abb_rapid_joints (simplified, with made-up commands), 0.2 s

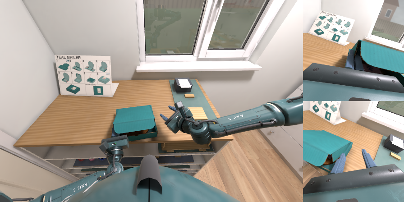R joints 87 43 -124 126 -11 -56 82, 474 -83 1004, 81 40 -43, 56 -74 38, 50. L joints 8 35 -63 107 -76 -74 106, 439 176 945, 98 18 8, 18 -98 5, 2. Torso joints 487. Base. Camera 112 -1 1420, 73 -1 -68, -1 -100 0
T_ROB_R: MoveAbsJ [86.9,43.2,-124.1,126.0,-11.4,-56.2,82.2], v10, fine, tool0;
T_ROB_R: g_MoveTo 50.3;
T_ROB_L: MoveAbsJ [7.6,35.2,-63.4,107.5,-75.8,-74.2,105.5], v10, fine, tool0;
T_ROB_L: g_MoveTo 2.2;
Set_torso [486.5];
Set_base [0.0,0.0,0.0];

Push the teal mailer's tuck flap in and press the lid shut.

T_ROB_R: MoveAbsJ [97.4,41.3,-126.8,126.8,3.9,-50.1,72.8], v300, fine, tool0;
T_ROB_L: MoveAbsJ [7.5,35.1,-63.4,107.2,-75.2,-74.0,105.5], v20, fine, tool0;
T_ROB_L: g_MoveTo 0.0;
Set_torso [488.6];
Set_base [0.1,-0.2,0.0];
